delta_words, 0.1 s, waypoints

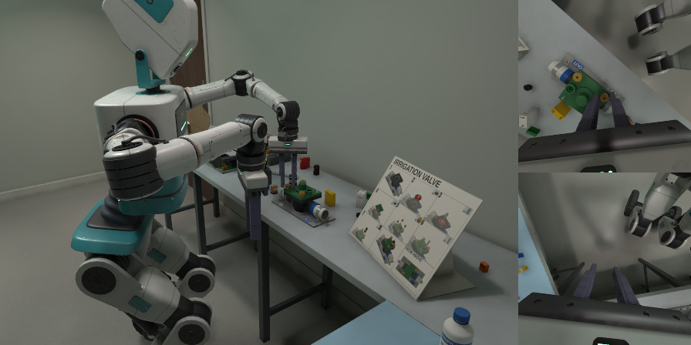R -23 469 815, 0 100 0, -22 0 98, 39. L 92 515 1211, 0 100 0, -99 0 15, 26. Base. Camera 616, -1 36 93, 100 2 0

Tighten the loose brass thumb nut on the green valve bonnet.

R right 0 tipaway 0 L up 1 ccw 51 B500500500
